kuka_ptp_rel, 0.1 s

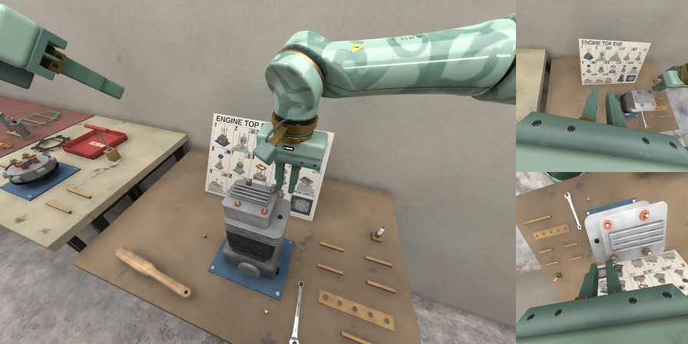R joints 125 21 -103 102 -99 99 -114, 460 -58 287, 1 0 -100, 34 94 0, 14. L joints 109 64 -56 117 -114 99 -8, 496 232 466, 58 -41 -71, -57 -82 0, 15. Torso joints 265. Base. Head 0 41. Camera 183 -2 567, 75 0 -66, 0 -100 0

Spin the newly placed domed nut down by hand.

R: PTP_REL {A1 -0.09, A2 0.14, A3 -0.28, A4 -0.77, A5 -0.01, A6 0.02, A7 -0.95}
R: GRIP(15.1)
L: PTP_REL {A1 0.07, A2 -0.26, A3 -0.12, A4 -0.09, A5 -0.17, A6 0.07, A7 0.09}
SET_base({forward -0.3, left 0.2, turn_left 0.09})
